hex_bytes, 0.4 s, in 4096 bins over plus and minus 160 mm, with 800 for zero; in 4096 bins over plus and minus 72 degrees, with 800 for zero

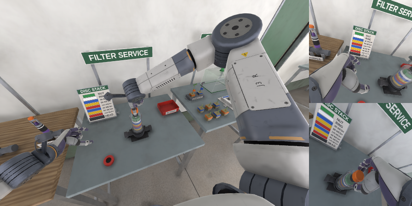R -111 409 416, 0 100 0, -19 0 98, 45, tips 16 16 124, 23 76 126, 6 77 125, -10 40 66, -21 39 60. L -333 458 283, 59 64 48, 63 0 -77, 50, tips 15 -2 124, 15 -92 125, 6 -43 74, -10 -40 66, -22 -39 59. Base. Camera 648, 0 65 76, 100 0 0

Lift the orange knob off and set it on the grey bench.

7F68068057FA804CEA8798008008008008008008008008008008008008008008008008008008008008007A6800800800800800800800800800800800800800800800800800800
